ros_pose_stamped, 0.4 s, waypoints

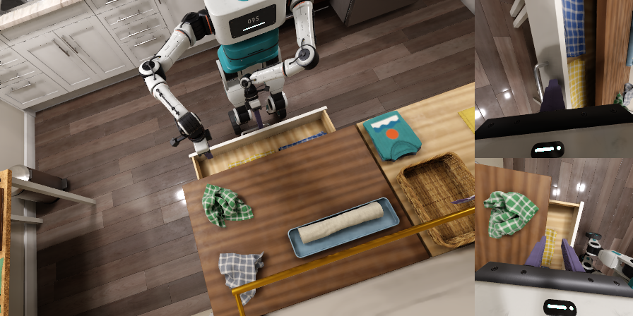R 555 -364 985, 0 0 -100, -100 0 0, 40. L 417 -86 747, 66 0 -75, 75 0 66, 0. Base. Camera 1019 -235 1976, -37 -2 -93, 31 94 -14
right_pose: {position: {x: 0.5550, y: -0.3642, z: 0.9847}, orientation: {x: -0.708, y: 0.706, z: -0.002, w: 0.001}}
right_gripper: {position: 0.0402}
left_pose: {position: {x: 0.4174, y: -0.0858, z: 0.7470}, orientation: {x: 0.663, y: 0.661, z: 0.249, w: 0.248}}
left_gripper: {position: 0.0000}
base: {forward: 0.0000, left: 0.0000, turn_left: 0.000}

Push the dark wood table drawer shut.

right_pose: {position: {x: 0.5559, y: -0.3642, z: 0.9838}, orientation: {x: -0.708, y: 0.706, z: -0.001, w: 0.001}}
left_pose: {position: {x: 0.4277, y: -0.0845, z: 0.7467}, orientation: {x: 0.659, y: 0.660, z: 0.255, w: 0.253}}
left_gripper: {position: 0.0004}
base: {forward: 0.0147, left: 0.0000, turn_left: 0.000}
